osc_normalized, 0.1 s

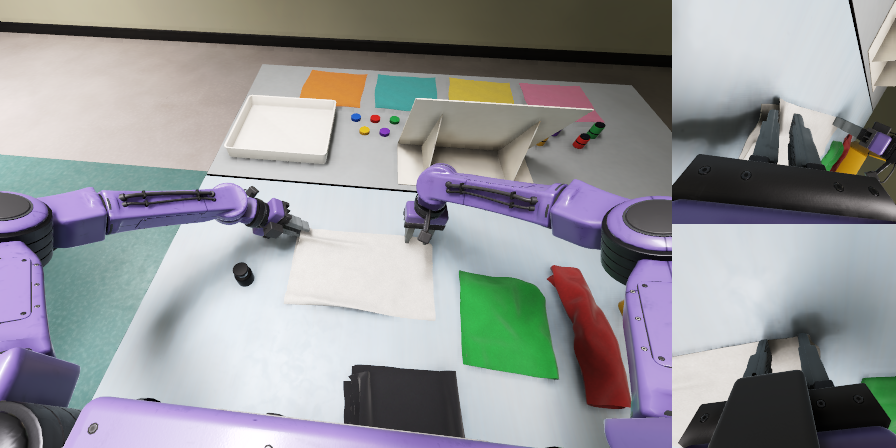R 574 -163 16, 0 0 -100, 0 -100 0, 36. L 559 143 35, 25 -66 -71, 24 -67 70, 16. Base. Head 6 54. Camera 123 7 683, 58 6 -81, 10 -100 0

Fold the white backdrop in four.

[-0.002, -0.006, -0.003, 0.000, 0.000, 0.000, 0.15, -0.007, 0.022, 0.006, 0.000, 0.000, 0.000, 0.65, 0.000, 0.000, 0.000, 0.000, 0.000]
